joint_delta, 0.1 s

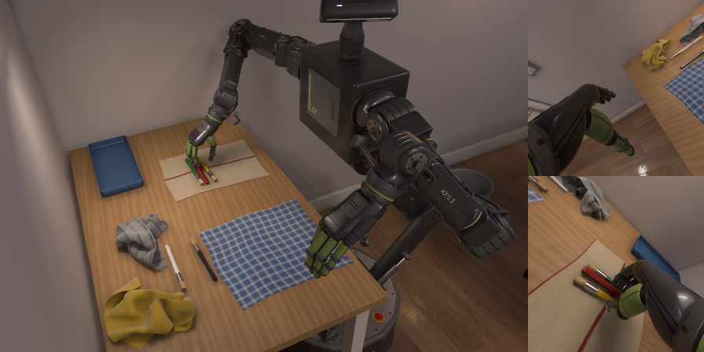R joints 95 80 -125 133 -149 50 -108, 379 -288 827, 1 0 -100, 100 10 1, 29, tips 15 24 124, 21 69 126, 4 69 125, -12 69 121, -28 71 109. L joints -8 70 52 120 81 -102 14, 337 456 1065, 0 0 -100, -100 0 0, 96, tips 15 12 123, 21 -106 124, 4 -106 125, -13 -107 122, -28 -104 102. Torso joints 382. Base. Camera 677 915 1672, -31 -73 -60, -91 42 -4

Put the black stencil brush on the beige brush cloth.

R521475528513550537492503t499498501i500502500m500502501r500502500l500502500 L501502500499501500501500 T499 B500500500
